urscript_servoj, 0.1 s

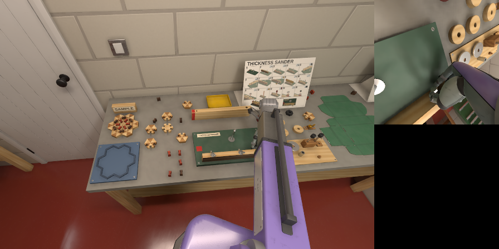R joints -2 80 145 -11 -104 46, 564 14 46, -73 27 -63, 31 -69 -66, 1, tips 15 33 122, 16 62 122, 7 36 86, -8 31 77, -18 32 69. Torso joints 697. Base. Camera 27 195 829, 57 20 -80, 33 -94 0
servoj([-0.0427, 1.4021, 0.145, -0.1873, -1.8168, 0.8074])
rq_move(252)
set_thumb([0.015, 0.033, 0.122])
set_index([0.016, 0.062, 0.122])
set_middle([0.007, 0.036, 0.086])
set_ring([-0.008, 0.031, 0.077])
set_little([-0.018, 0.032, 0.069])
set_torso([0.697])
set_base([0.000, 0.000, 0.0000])

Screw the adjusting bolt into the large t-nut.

servoj([-0.1664, 1.3924, 0.116, -0.4637, -1.7382, 1.0336])
rq_move(255)
set_thumb([0.017, 0.047, 0.117])
set_index([0.018, 0.050, 0.119])
set_middle([0.007, 0.034, 0.082])
set_ring([-0.008, 0.030, 0.073])
set_little([-0.016, 0.031, 0.065])
set_base([0.000, 0.000, -0.0002])
